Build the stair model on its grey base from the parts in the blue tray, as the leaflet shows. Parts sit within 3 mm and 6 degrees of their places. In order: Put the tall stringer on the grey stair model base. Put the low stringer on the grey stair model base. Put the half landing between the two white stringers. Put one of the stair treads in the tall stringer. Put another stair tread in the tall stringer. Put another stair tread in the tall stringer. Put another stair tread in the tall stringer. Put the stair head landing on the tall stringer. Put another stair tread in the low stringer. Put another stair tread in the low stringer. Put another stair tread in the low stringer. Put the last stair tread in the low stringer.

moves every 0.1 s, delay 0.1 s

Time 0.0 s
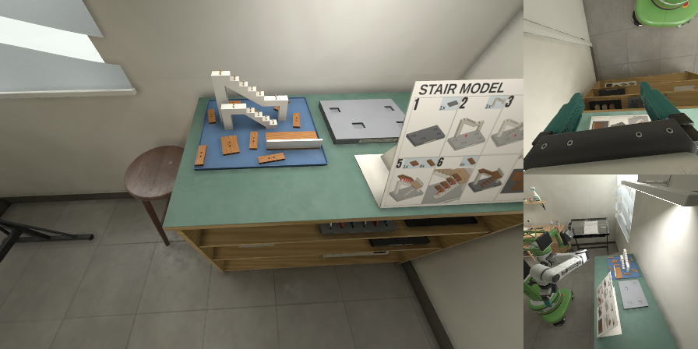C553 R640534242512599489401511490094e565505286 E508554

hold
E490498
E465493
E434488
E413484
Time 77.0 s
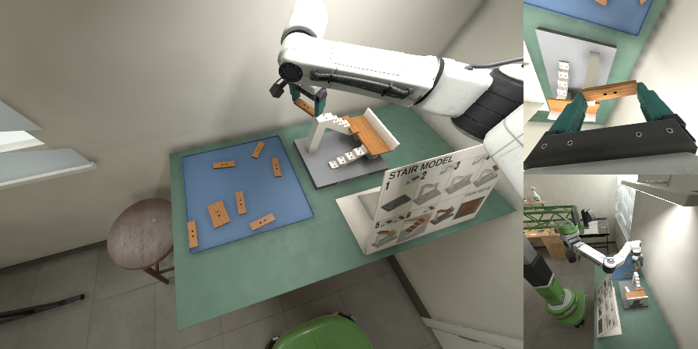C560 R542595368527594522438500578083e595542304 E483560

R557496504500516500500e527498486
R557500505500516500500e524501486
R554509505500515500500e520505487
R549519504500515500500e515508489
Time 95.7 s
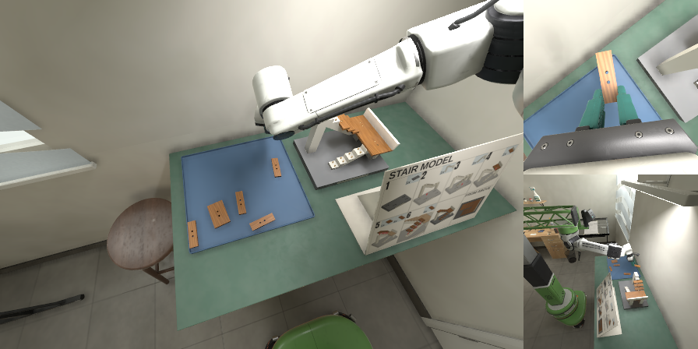C560 R512612360506591541599501485024e582520311 E483560

R547471500500489499500e541465477
R548472500500489499500
R548473500500489500500
R549475500500489500500e545485466
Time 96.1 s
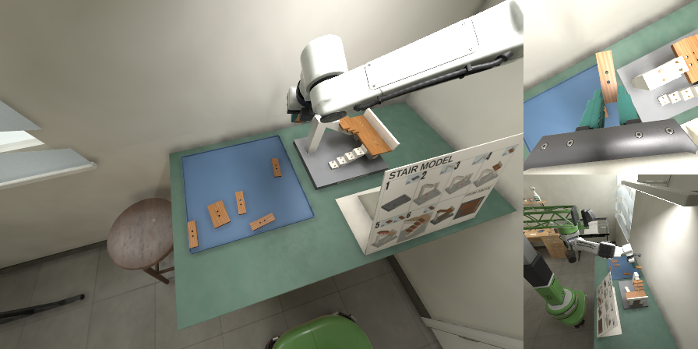C560 R532599360500591541600500501024e600506301 E483560

R550477500500489500500e542489465
R552486500499489500500e538492465
R551497500500489500500e535504468
R538516500500490500500e528520478
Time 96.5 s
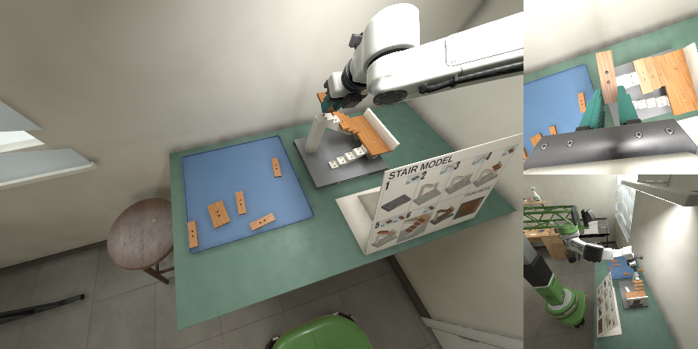C560 R556590360492591540598500519024e621501284 E483560

R522530500500493500500
R508531500500496500500
R503523500
R501512499
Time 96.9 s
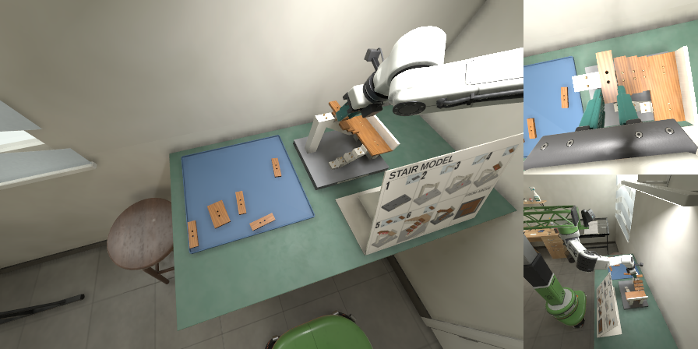C560 R564601360488591539596500528024e625511282 E483560

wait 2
R500500500
hold
R499500500
R498501500
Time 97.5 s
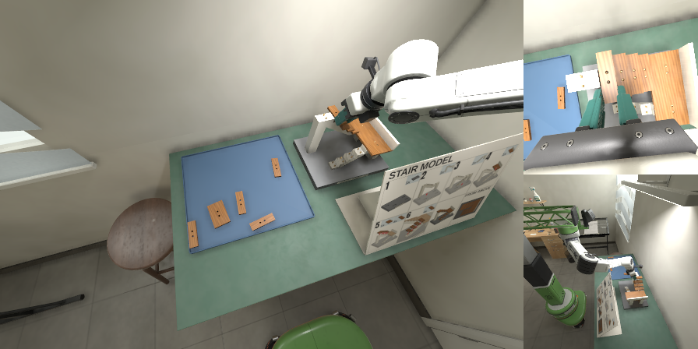C560 R564603360488591539596500528024e626512282 E483560

R498502500
hold
R500501500
R500502500
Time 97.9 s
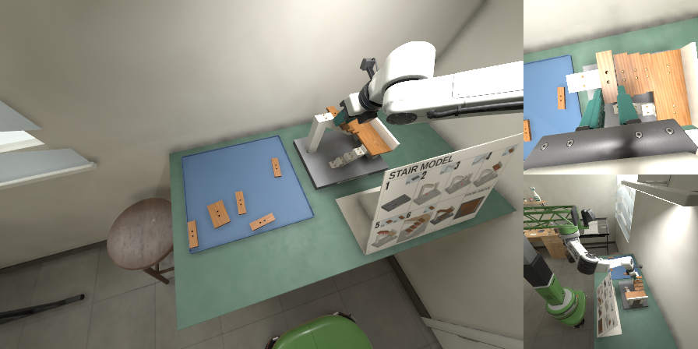C560 R564604360488591539596500528024e625513282 E483560

R500504500
R500504500
R500504500
R500504500
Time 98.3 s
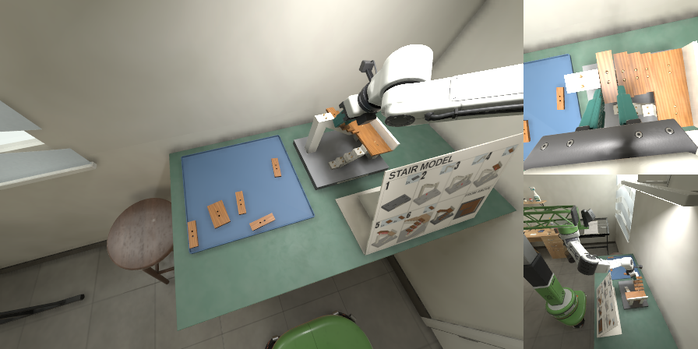C560 R564605360488591539596500528024e625514282 E483560

R500503500
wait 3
R500500500500500500510
hold
hold
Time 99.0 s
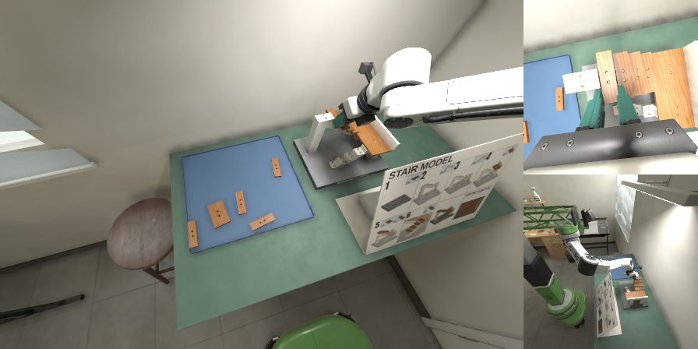C560 R564606360488591539596500528024e626515282 E483560

hold
hold
R500499499
hold
hold
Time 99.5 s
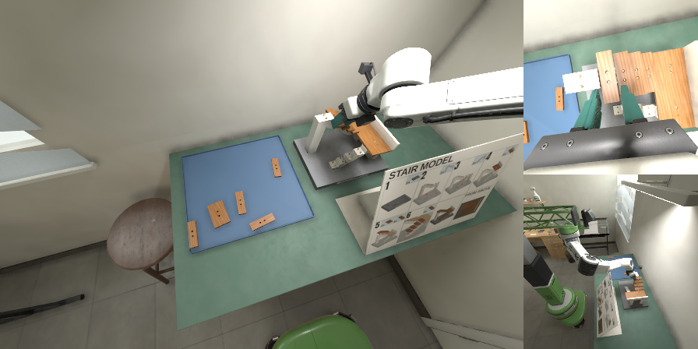C560 R564606360488591539596500528034e626515282 E483560

hold
R501490496
R500481490500500500507
R488483481500499500500
R473493472499498500516
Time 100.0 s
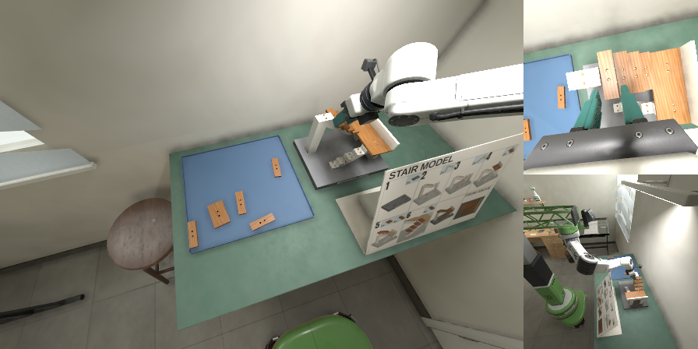C560 R564602358488591539596500528034e626512281 E483560

R462503469
R458510469500498500525
R456515470500498500500
R457516471500498500519
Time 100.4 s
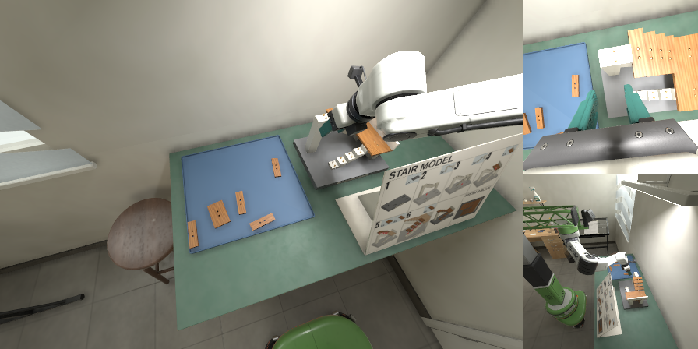C560 R548603344487591539595500531054e624517285 E483560

R456516471500498500500
R456517472500498500505
R456517471500498500500
R457517471500498500500
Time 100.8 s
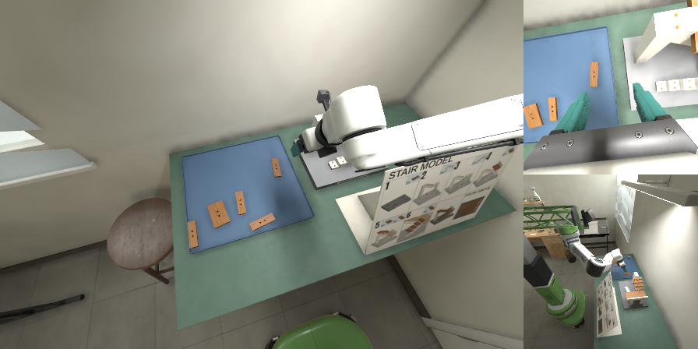C560 R529610332486591538594500534072e614529294 E483560

R457516471500497500500
R457517472
R456517472500498500500
R456517471500498500500
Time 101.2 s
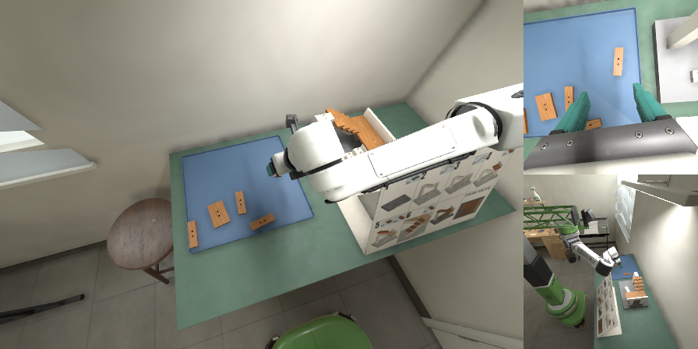C560 R513616322485591538593500536072e604538300 E483560

R457517471500498500500
R457517472500498500500
R457517472500497500500
R457517472
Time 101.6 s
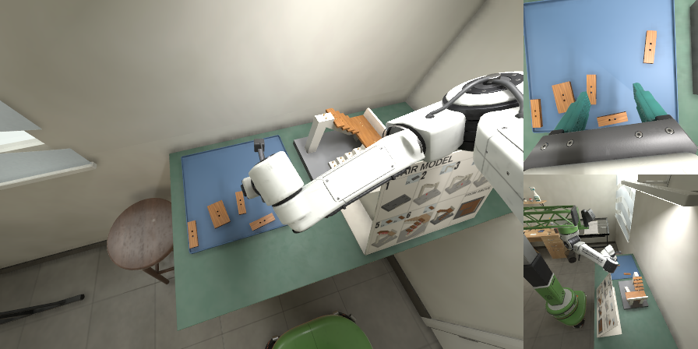C560 R493625308484591537592500539072e580552307 E483560

R457517471500498500500
R457518472500498501500
R462519475500498501500
R468519478500498500500
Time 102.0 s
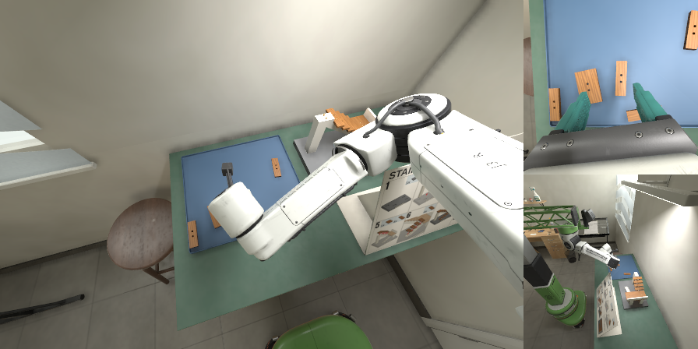C560 R475632297483591537591500542072e560562307 E483560

R478518485
R488515492
R496509497
hold
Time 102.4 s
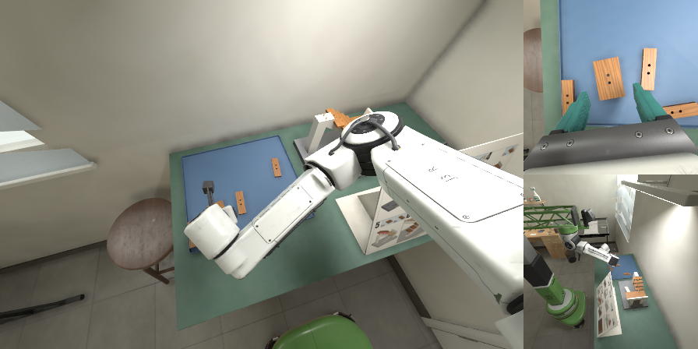C560 R467639291483591537590500543072e552567305 E483560

hold
hold
R498511505500499500500
R496521509
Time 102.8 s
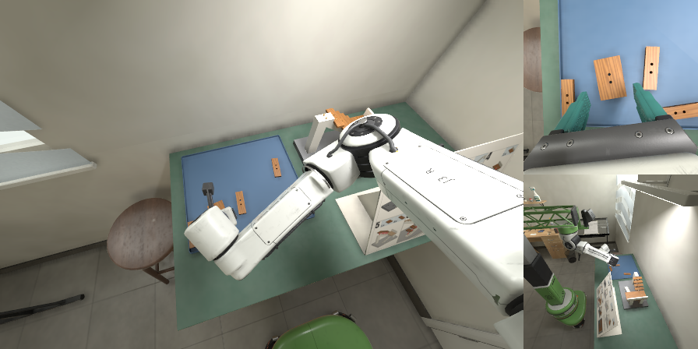C560 R467641292483591537590500544072e552567305 E483560

R496523510
R496518508
R498511504
hold
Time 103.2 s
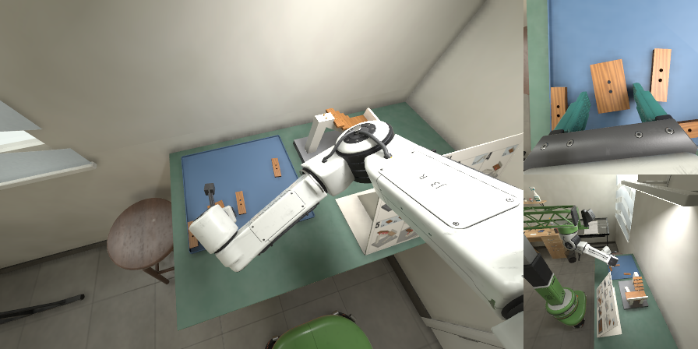C560 R465649295483591537590499544072e551570303 E483560

hold
R500499500500500501472
hold
hold
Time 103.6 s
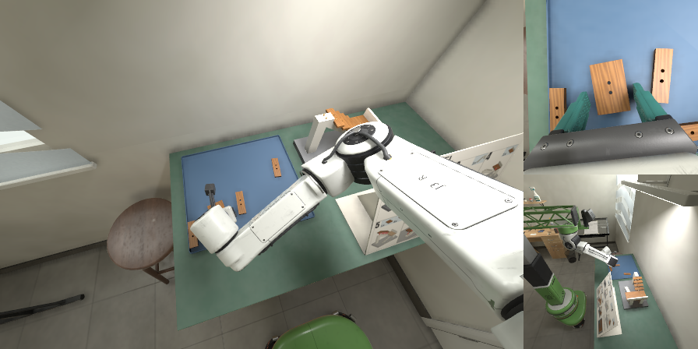C560 R465649295482591537590500544072e552570303 E483560

hold
hold
hold
hold
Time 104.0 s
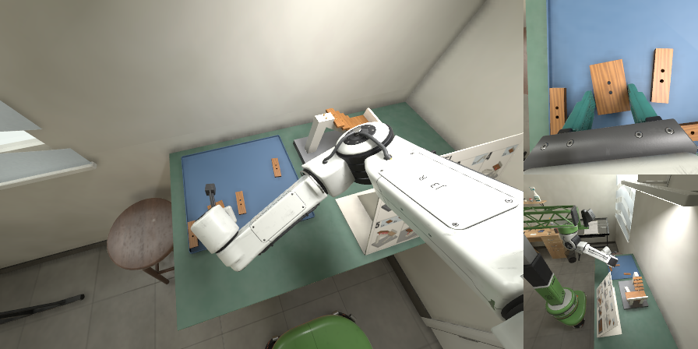C560 R465649295482591537590500544054e552570303 E483560

hold
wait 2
R500489500
R502477501
R508465506
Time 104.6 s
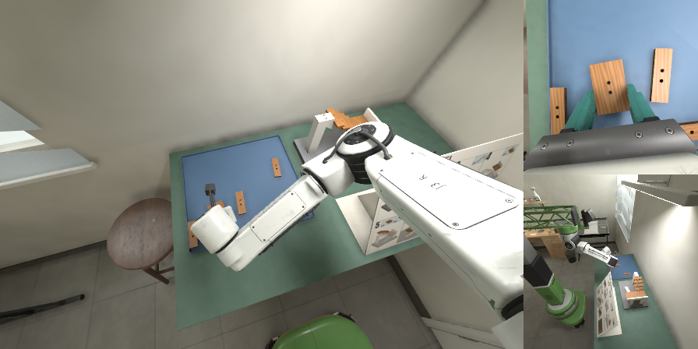C560 R465648295482591537590500544053e552569303 E483560

R515459512500501499500
R524460518500502499500
R531464523500502500500
R536469527500503500500
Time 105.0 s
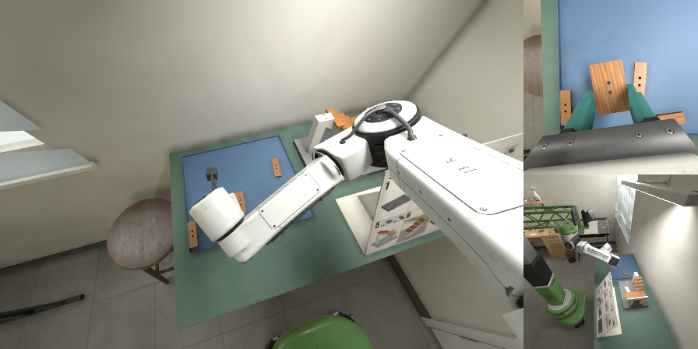C560 R473631301483591537590500543053e564557308 E483560

R538473529
R539477529500502500500
R540479530500502500500
R541480530500503500500
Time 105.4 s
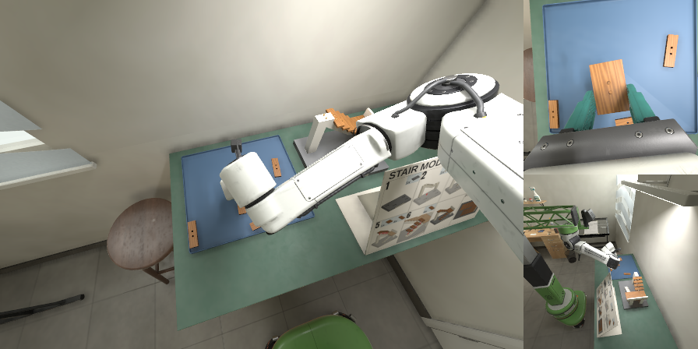C560 R487621311483591537592500540053e578549309 E483560

R541481530500503499500
R541481531
R541480531500502500500
R541480530500503500500
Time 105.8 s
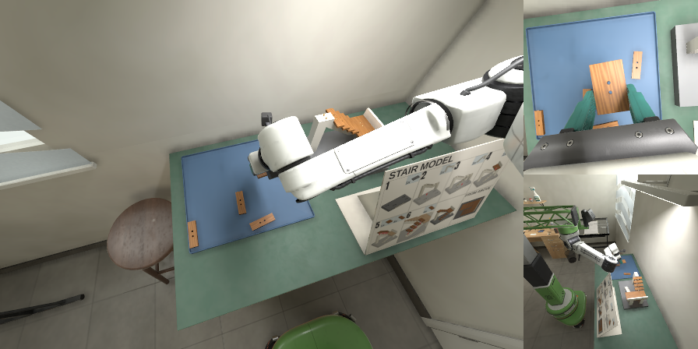C560 R504613324485591538593500537053e596539305 E483560

R541480530
R541481531500502500500
R541481531500502500500
R541481530500503500500
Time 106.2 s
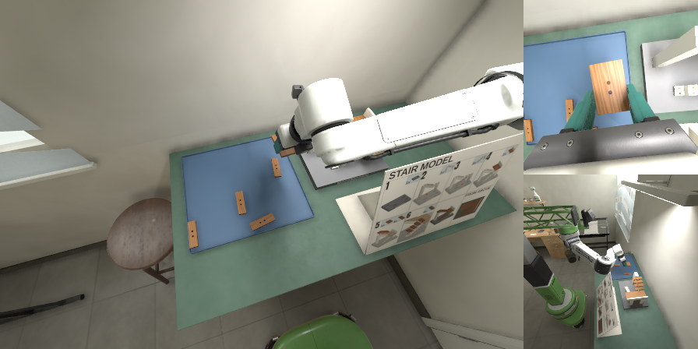C560 R523604339486591538594500533053e612526295 E483560

R541481530
R542483531500502500500
R541485531500502500500
R538491529500502500500
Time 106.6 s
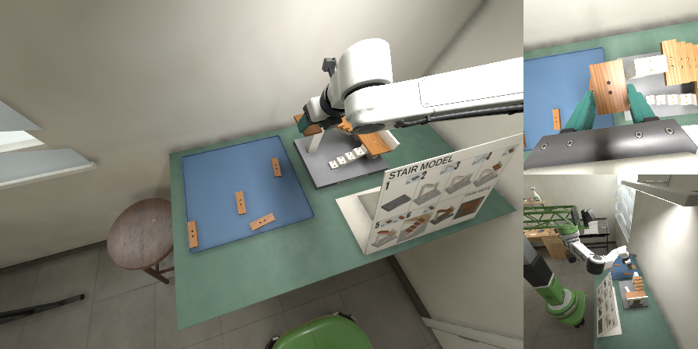C560 R540596352487591539595500530053e620517288 E483560

R534498525501502500500
R522507516
R510512507
R502510502
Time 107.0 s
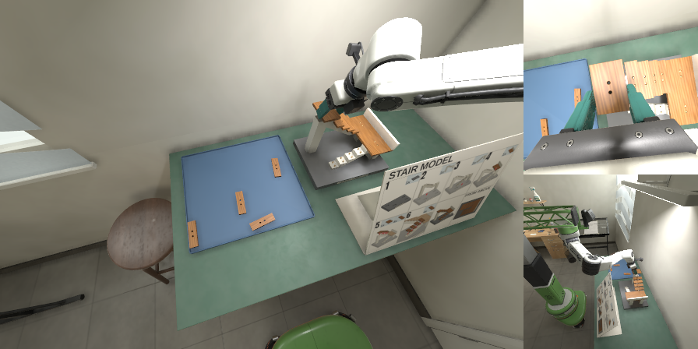C560 R552597361488591539596500529053e623518286 E483560

hold
hold
hold
R500500500
R500501500
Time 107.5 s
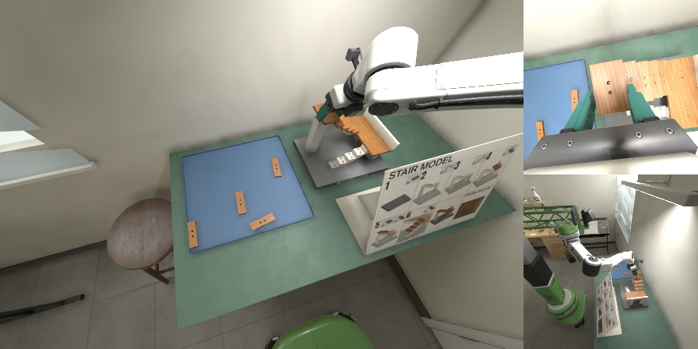C560 R552599361488591539596500528053e623519286 E483560

R500503499
R500504499
R500504500
R500504500
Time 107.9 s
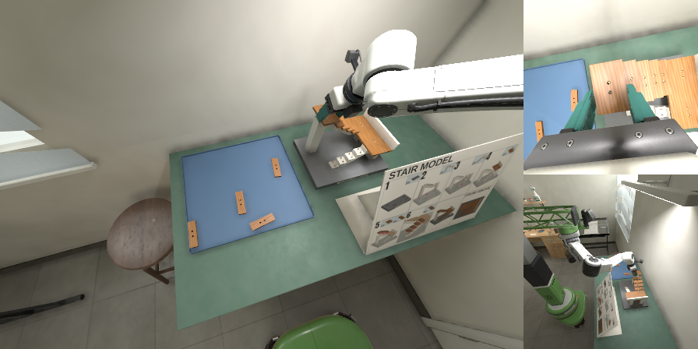C560 R552600361488591539596500528053e623520286 E483560

R500504500
R500504500
R500503500
hold
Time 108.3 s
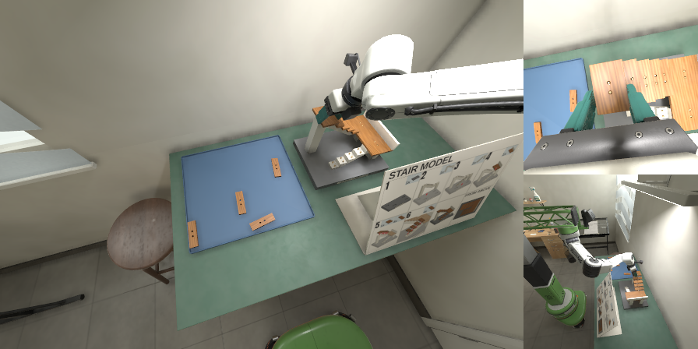C560 R553602361488591539596500528053e623521286 E483560

hold
R500500500
R500500500500500500514
hold
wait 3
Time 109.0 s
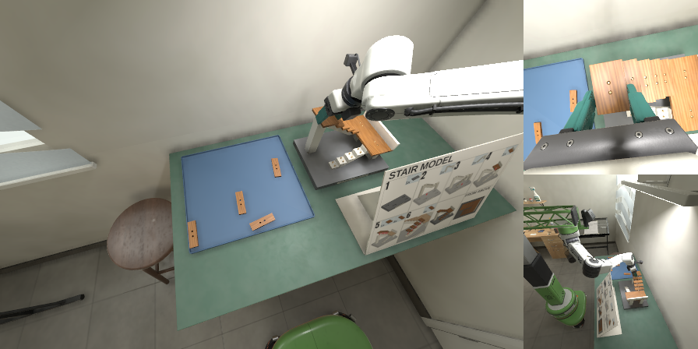C560 R552602361488591540596500528063e623522286 E483560

R500499500
hold
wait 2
R501489495e502487497
R501479489499501500505e504480494
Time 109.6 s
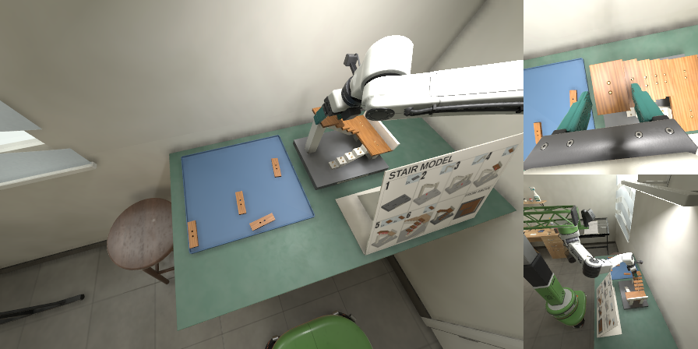C560 R552602361488591539596500528067e623520286 E483560

R493476479498506499500e501481497
R482481471497512499511e494486504
R469493467496516499500
R462506466495518500506
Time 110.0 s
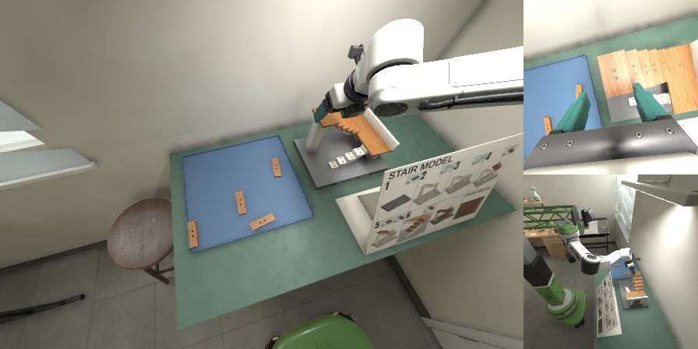C560 R549593353492592538598500520078e623514285 E483560

R457516467494518500500
R457519469494518500505
R457520470495519500500
R457521470495519501505
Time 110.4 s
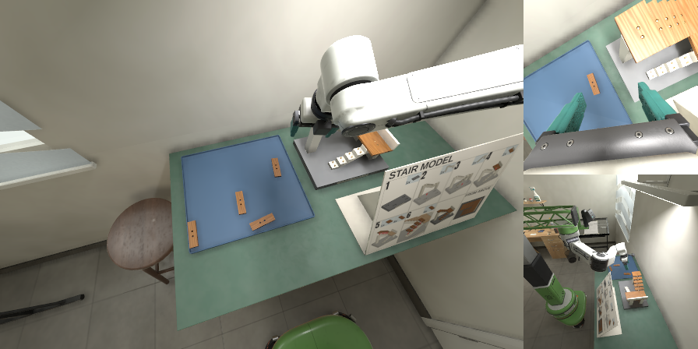C560 R530599338502595531600500491089e607522299 E483560

R457522470495518501500e458522524
R457521471495518502500
R456521471495518502500
R456521470495518502500
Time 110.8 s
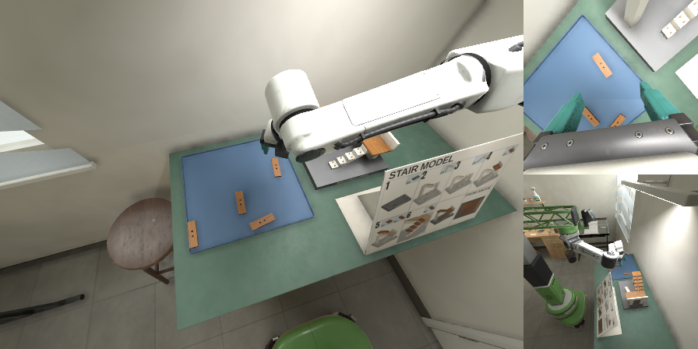C560 R512608326508597523594501465094e589533308 E483560

R456521470496518502500
R457521471496519503500
R456521471496519504500e458527503
R456521471496518504500
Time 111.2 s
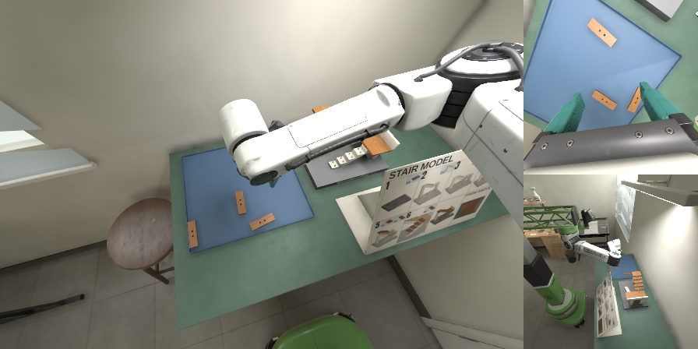C560 R496616315510598515583501444094e575542311 E483560

R455520470497518504500
R456521471497518504500
R456521471497518504500
R455521471497518504500e461524490
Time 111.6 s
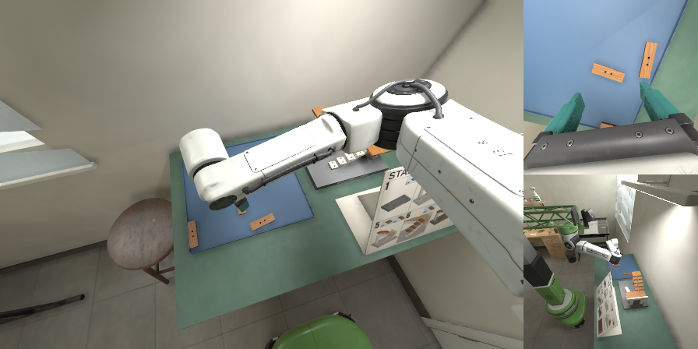C560 R478625302508599508565501424094e557555310 E483560

R455520471498518505500
R456520472498518505500
R459519474498516505500
R463517477499514504500
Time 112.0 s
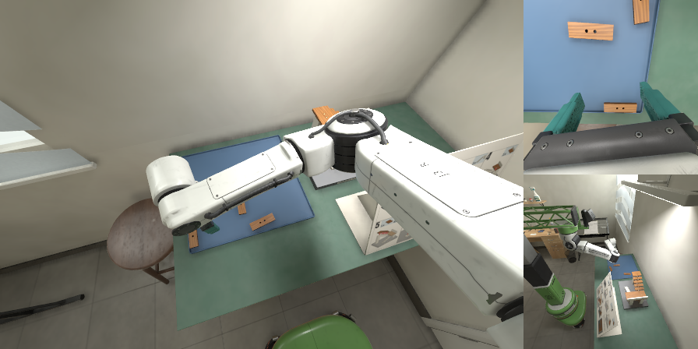C560 R457635289503600502539501408094e537567303 E483560

R473512483500509503500
R482508488500504502500
R491503494
hold
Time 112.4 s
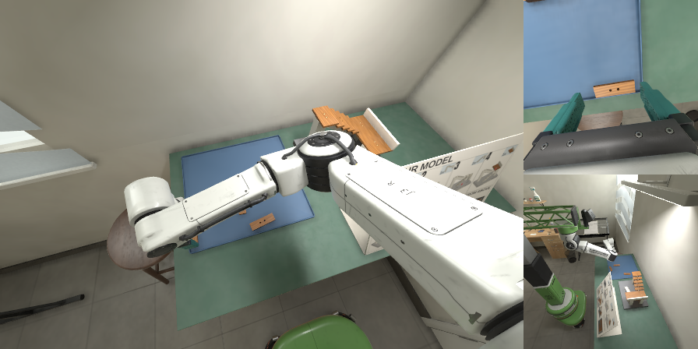C560 R447640283500600502529501404094e531571299 E483560

hold
hold
R500500500e498491505
Re495479510
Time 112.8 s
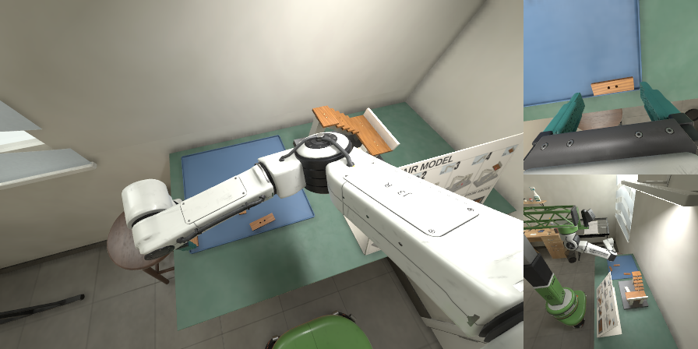C560 R446640282499600501529501404094e530571298 E483560

Re492472512
Re491470511
Re490469510
Re489469508
